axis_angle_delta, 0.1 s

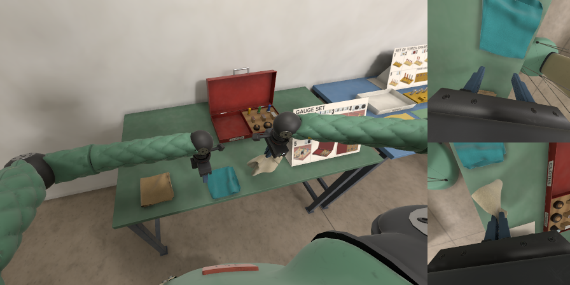R 532 -364 183, 18 0 -98, 98 0 18, 3. L 544 -80 117, 1 0 -100, -100 -3 -1, 59. Base. Head -14 49. Camera 139 -25 795, 63 -16 -76, -25 -97 0

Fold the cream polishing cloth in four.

right position: -4.7 -0.8 -0.9; rotation: 0.08 -1.00 0.02 2.6; gripper: 0.2
left position: 0.0 0.0 0.0
base: 0.0 0.0 0.0
